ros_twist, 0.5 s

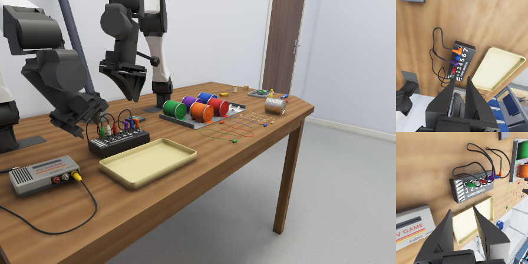R 300 -173 89, 0 52 -85, -2 85 52, 46. L 284 -21 138, 2 -22 -97, 100 7 0, 24. Camera 878 -446 314, -59 72 -36, 77 64 3

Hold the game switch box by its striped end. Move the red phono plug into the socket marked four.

right_twist: {linear: {x: -0.018, y: 0.013, z: -0.015}, angular: {x: 0.05, y: 0.00, z: 0.00}}
right_gripper: {position: 0.046}
left_twist: {linear: {x: -0.029, y: -0.039, z: 0.001}, angular: {x: -0.03, y: -0.02, z: -0.21}}
left_gripper: {position: 0.024}
